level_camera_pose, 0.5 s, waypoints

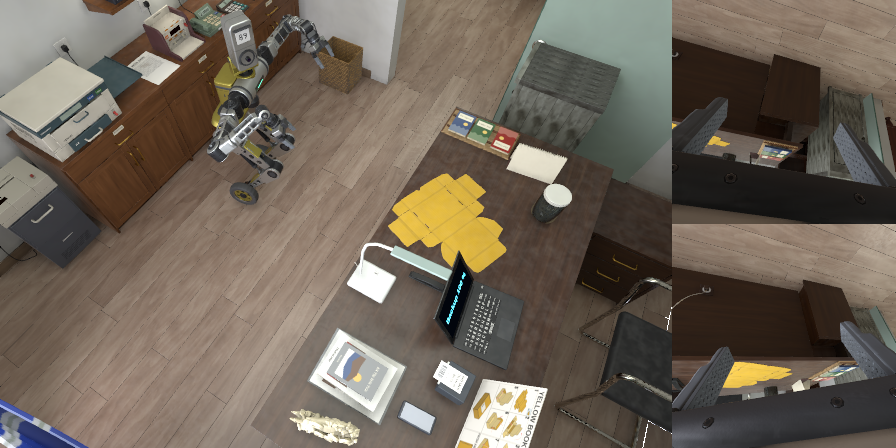R -220 1573 1440, 59 81 1, -1 0 100, 110. L -52 1573 2030, 52 81 -28, 47 0 88, 110. Base. Camera 2540, 0 86 51, 100 0 0
R445893610559581501499500600110 L487893757552581472547500588110 B500500500

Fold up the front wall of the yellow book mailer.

B657506545
